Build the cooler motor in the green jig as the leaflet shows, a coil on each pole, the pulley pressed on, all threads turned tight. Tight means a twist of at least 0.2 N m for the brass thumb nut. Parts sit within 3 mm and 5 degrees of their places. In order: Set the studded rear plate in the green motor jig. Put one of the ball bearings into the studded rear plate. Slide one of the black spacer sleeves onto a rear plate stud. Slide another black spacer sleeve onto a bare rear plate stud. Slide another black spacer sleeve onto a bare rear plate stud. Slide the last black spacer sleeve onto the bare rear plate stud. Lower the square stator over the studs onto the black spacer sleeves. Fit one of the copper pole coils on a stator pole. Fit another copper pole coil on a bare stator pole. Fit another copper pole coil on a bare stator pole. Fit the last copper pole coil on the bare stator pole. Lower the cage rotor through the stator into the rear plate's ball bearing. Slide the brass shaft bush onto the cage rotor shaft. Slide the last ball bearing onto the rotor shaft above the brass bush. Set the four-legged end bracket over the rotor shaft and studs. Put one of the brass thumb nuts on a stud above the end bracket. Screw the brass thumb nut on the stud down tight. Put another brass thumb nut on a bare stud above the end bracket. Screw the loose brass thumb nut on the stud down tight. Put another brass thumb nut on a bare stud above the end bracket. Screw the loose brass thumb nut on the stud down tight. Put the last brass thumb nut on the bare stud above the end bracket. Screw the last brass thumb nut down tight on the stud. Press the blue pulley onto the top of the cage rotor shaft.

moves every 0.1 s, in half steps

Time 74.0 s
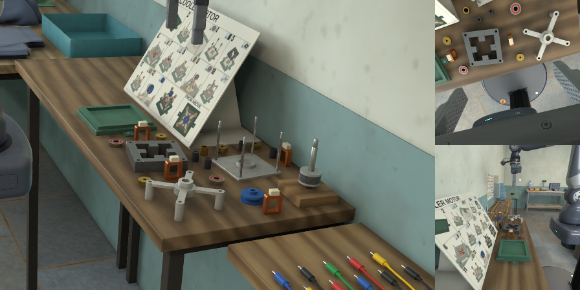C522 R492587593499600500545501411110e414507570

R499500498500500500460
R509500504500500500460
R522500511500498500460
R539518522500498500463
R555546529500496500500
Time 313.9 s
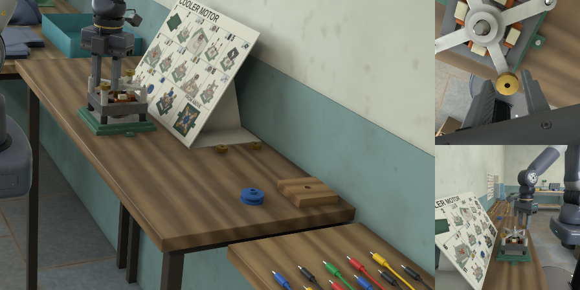C522 R449634646499600500597501474035e419514597

R499500498502388499500
R501500497500388500500
R501500497500388500500
R499498498500390500500
R499498498499388498500
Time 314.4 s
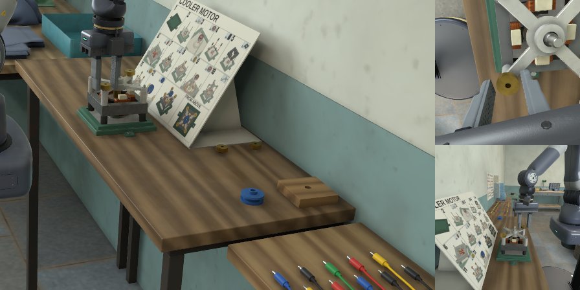C522 R449634646499600500571501570035e419514597

R500498500501388497500
R500500500500392500500
R501500497500390500500
R501498497500388500500
R499498498500388500500
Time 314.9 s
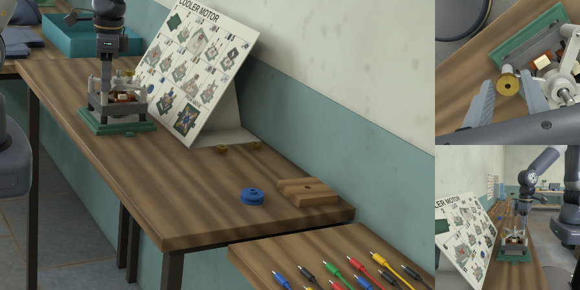C522 R449634646499600500476500597035e419514597

R499500498500396500500
R501500497500434500500
hold
hold
R499498498502500499500
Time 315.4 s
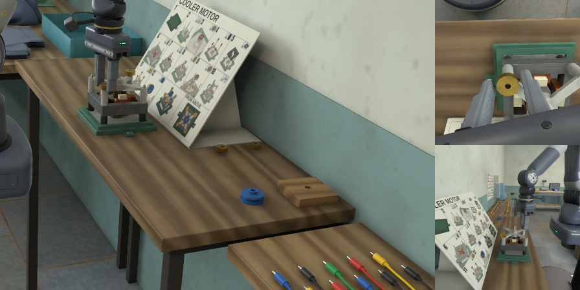C522 R449634646499600500432500573035e419514598

hold
hold
R499500498500500500465
hold
hold
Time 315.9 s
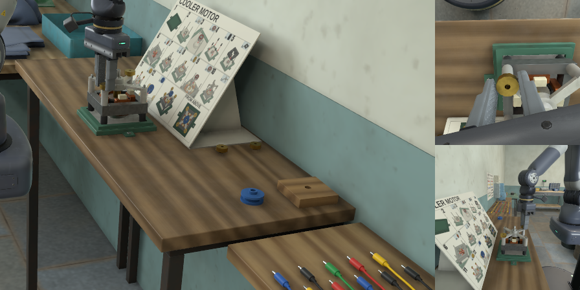C522 R449634646500600500432500573026e418514597

hold
R500498500500508500500
R500498500501546502500
R500498500501586502500
R500498500500602500500
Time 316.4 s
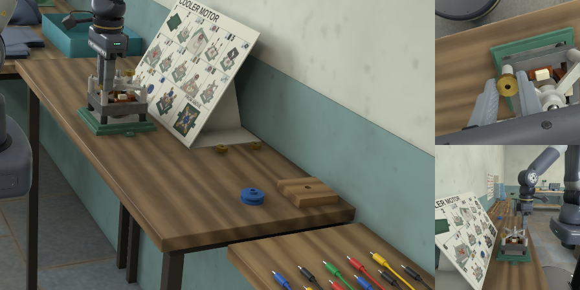C522 R449634646499600500459500591025e419514597

R502498499500606500500
R502498499500608500500
R502498499500606500500
R501498497500608500500
R501498497500608500500
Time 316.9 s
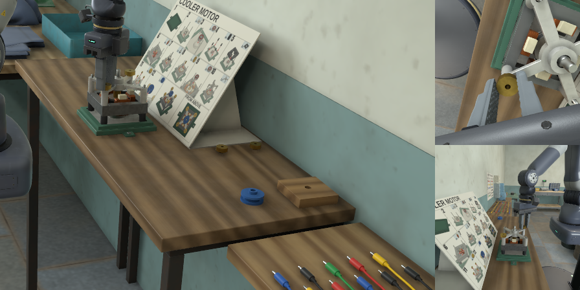C522 R449634646499600500555500584025e419514598

R501498497500608500500
R501498497500610500500
R501498497500608500500
R500498496500606500500
R498498496501606502500
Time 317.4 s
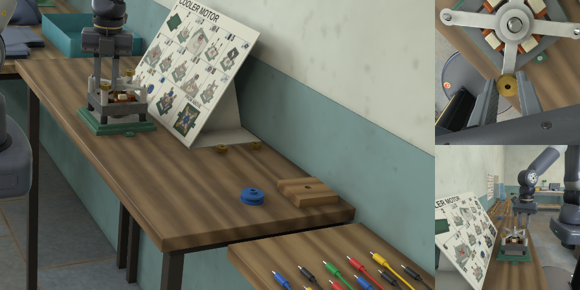C522 R449634647500600500600500499025e419514598

R498498496501608502500
R498498496498606501500
R498498496498608501500
R498498496500608500500
R498498496500608500500
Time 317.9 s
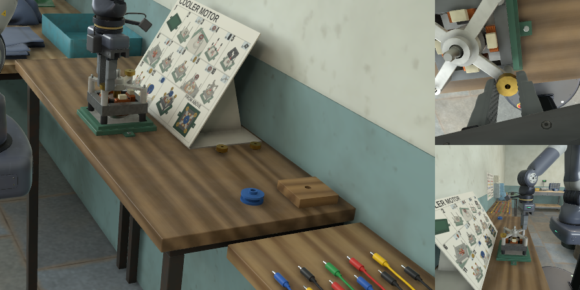C522 R450634646500600500552500414025e419514598

R496498497501606502500
R496498497501608502500
R499498498500606500500
R499498498500608500500
R499498498500608500500
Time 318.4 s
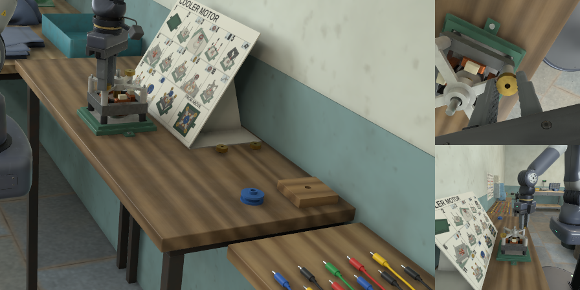C522 R449634646499600500456500410024e419514598

R499498498500608500500
R499498498500608500500
R499498498500602500500
R499498498500566500500
hold
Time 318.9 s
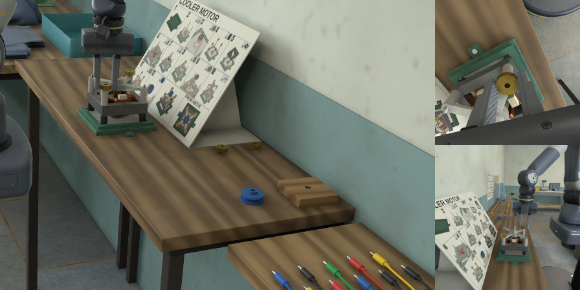C522 R449634646499600500403499475026e419514598

hold
hold
R499498498500530500500
R499498498500556500500
R499498498500540500500
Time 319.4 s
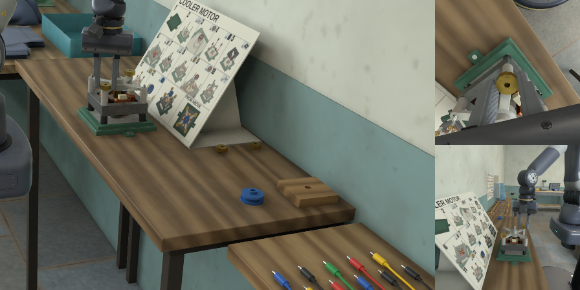C522 R449634647499600500400499496026e419514598

R498498496500516500500
hold
hold
R499498498501528502500
R499498498501552502500
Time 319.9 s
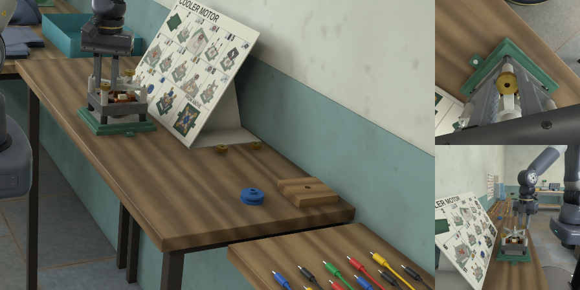C522 R449634646500600500400500506025e419514598

R498498496500538500500
hold
R498498496500506500500
hold
hold
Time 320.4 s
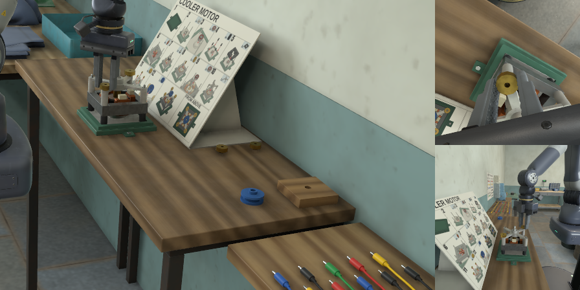C522 R449634646500600500404500529025e419514598

R499498498500502500511
hold
hold
hold
hold
hold
